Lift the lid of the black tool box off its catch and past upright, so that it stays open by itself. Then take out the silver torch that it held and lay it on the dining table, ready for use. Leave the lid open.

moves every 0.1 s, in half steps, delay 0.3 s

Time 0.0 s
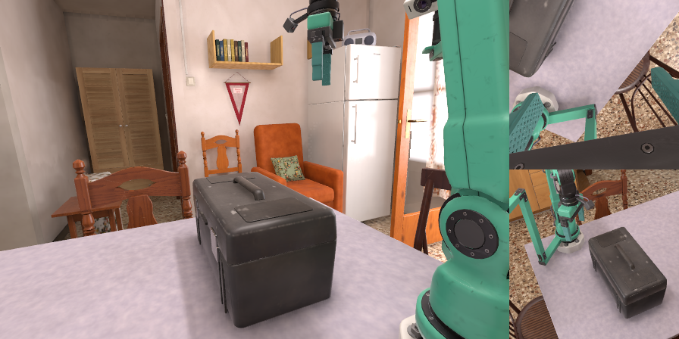C512 R541481407500600500541500591110

hold
R495504497500506500500
R483508494500518500497
R463518489500534500500
R446528483500552500493
R429538476500568500500
R416544472500582500500
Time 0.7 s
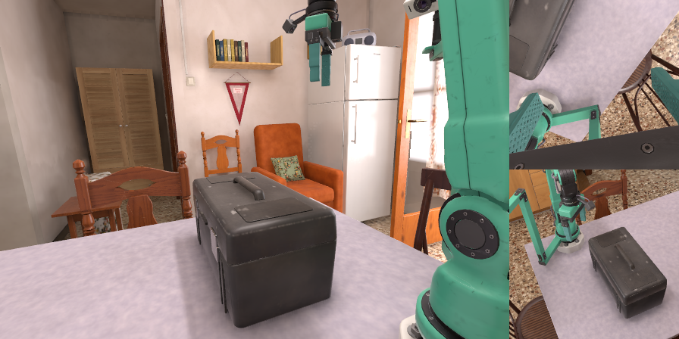C512 R540482407500600500546500589107

R409546469500588500497
R406548469500592500500
R404548469500594500496
R404550469500596500500
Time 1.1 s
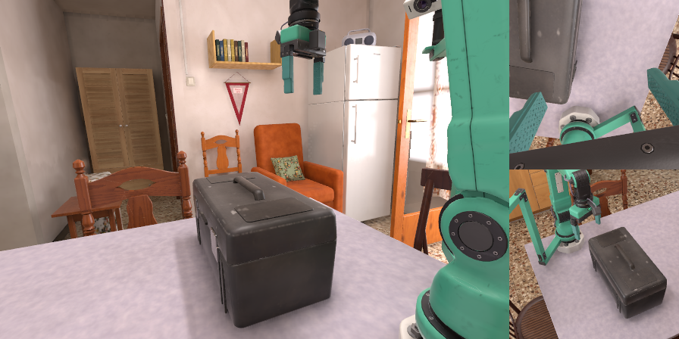C512 R528488403500600500577500564100

R404550469500596500497
R404550469500596500500
R404550469500594500500
R402550468500596500497
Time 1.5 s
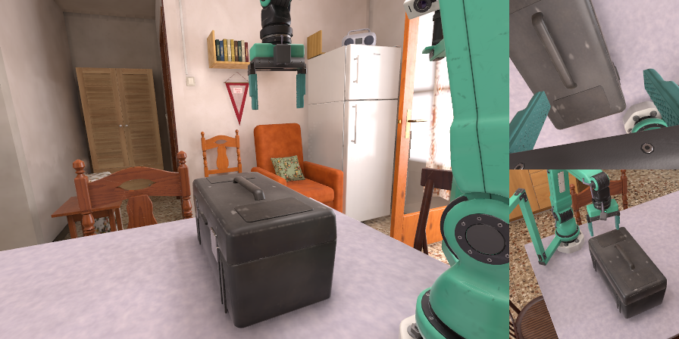C512 R512496398500600500599500516093

R400552467500596500500
R400556467502596501497
R399568466502594501500
R400580467500586500500
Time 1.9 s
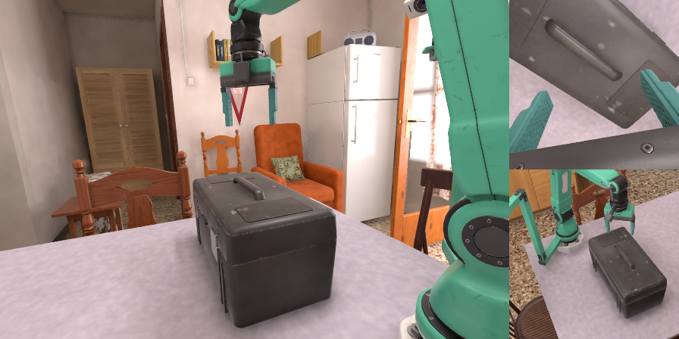C512 R496504392500600500593500462090

R408592470500574500500
R418596473500558500500
R431596477502544501500
R443590481502532501500
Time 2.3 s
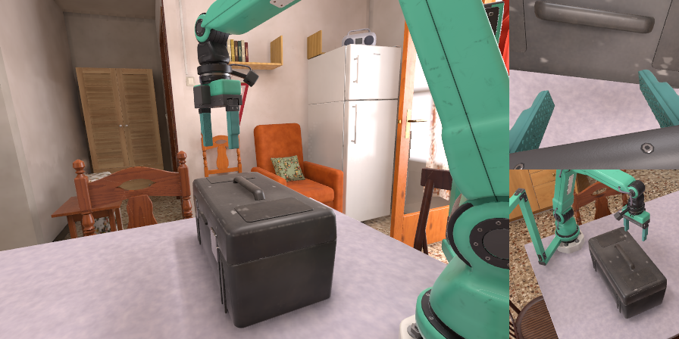C512 R479516387500600500561499421087

R456574485502522501500
R470556490500514500500
R483532494
R493516496
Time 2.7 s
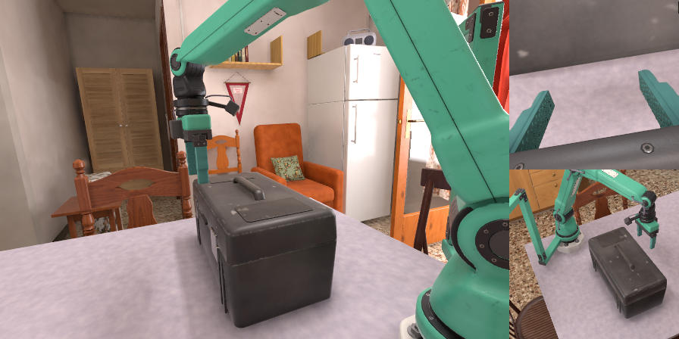C512 R468532383500600500539500408087

hold
hold
hold
R503514504
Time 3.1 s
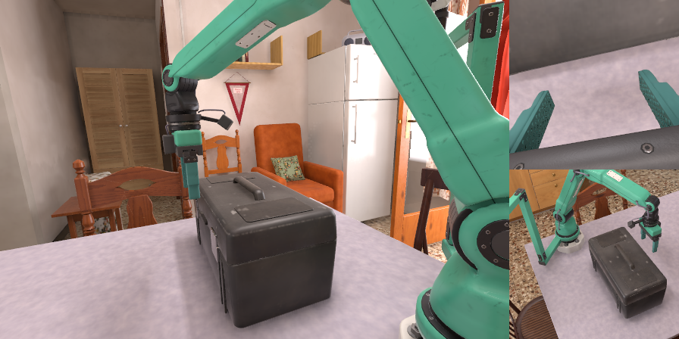C512 R465537382500600500535500406087

R507532508
R512556512
R514570513
R511572510
R508564506
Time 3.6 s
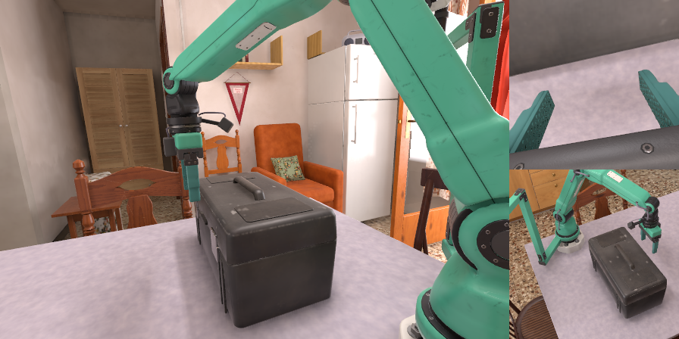C512 R465539382500600500535500406087

R505544503
hold
hold
R500502500
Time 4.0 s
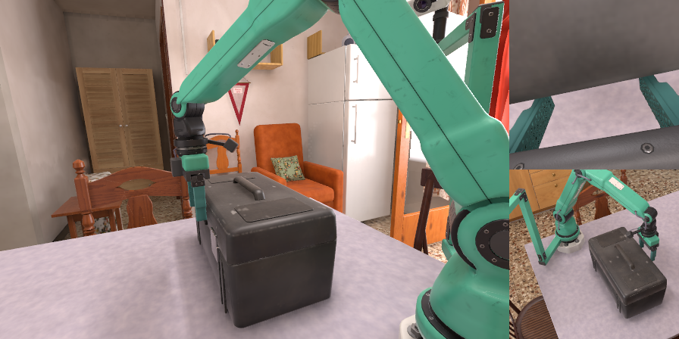C512 R467550384500600500535500406087

hold
R500500500500500500460
R500500500500500500460
R500500500500500500460
R499500502502500501460
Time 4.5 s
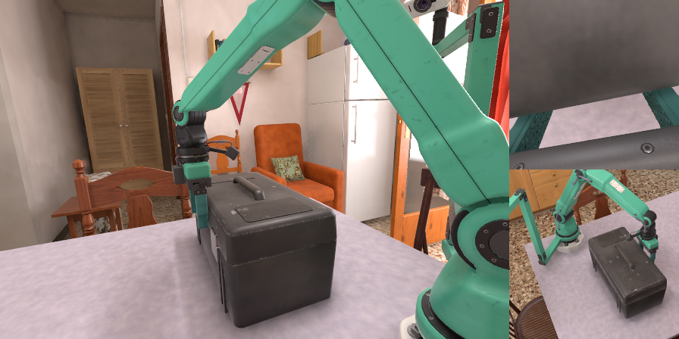C512 R467553384500600500535500406087

R499500502502500501490
R499500502502500501490
R499500502502500501490
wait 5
R499486502
R499472502
R504448502
R507430504
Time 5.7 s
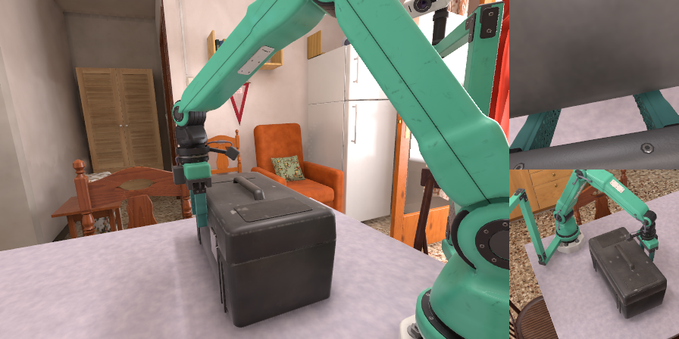C512 R467554384501600500535499406069

R514410507500500500500
R524398510
R535390515
R547390518
